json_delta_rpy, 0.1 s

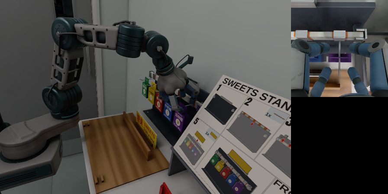R 626 -180 1117, 56 0 -83, -60 -69 -40, 61, tips 0 -40 157, 40 0 157, 0 40 157, -40 0 157. Base. Camera 223 -620 1400, 43 79 -43, 89 -45 7

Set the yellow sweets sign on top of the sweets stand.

{"arm": {"position": {"x": -9.5, "y": 5.9, "z": 4.0}, "rotation": {"roll": -2.0, "pitch": 0.7, "yaw": 3.5}, "grip": 0.33, "thumb": {"thumb_x": 0.0, "thumb_y": 6.1, "thumb_z": 0.0}, "index": {"index_x": -5.5, "index_y": 0.0, "index_z": 0.1}, "middle": {"middle_x": 0.0, "middle_y": -4.3, "middle_z": 0.0}, "ring": {"ring_x": 4.3, "ring_y": 0.0, "ring_z": 0.0}}}
